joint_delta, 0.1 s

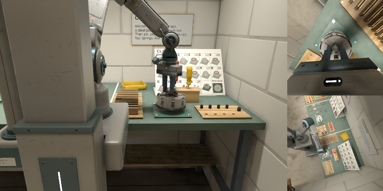R joints 0 38 -62 125 49 46 -50, 318 -305 893, 1 0 -100, 70 72 0, 27. Torso joints 499. Base. Camera -573 -177 1155, 95 -2 -31, -1 -100 1

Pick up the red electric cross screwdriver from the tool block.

R500500500500500500500500 B500500500
